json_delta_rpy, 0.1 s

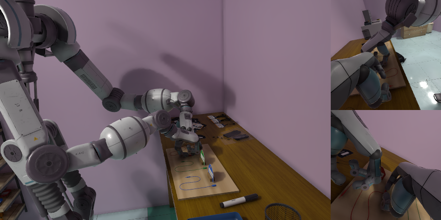R 642 27 10, 7 12 -99, 99 10 8, 1, tips 24 41 134, 27 71 136, 8 55 81. L 588 125 31, -33 -16 -93, -33 94 -4, 5, tips 24 -40 133, 26 -77 135, 8 -54 93. Base. Camera 622 -949 535, -8 96 -28, 99 6 -8

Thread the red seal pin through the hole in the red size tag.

{"right": {"grip": 0.00}, "left": {"position": {"x": -2.1, "y": 5.5, "z": 0.0}, "rotation": {"roll": 0.0, "pitch": 0.0, "yaw": -0.7}, "grip": 0.05}}
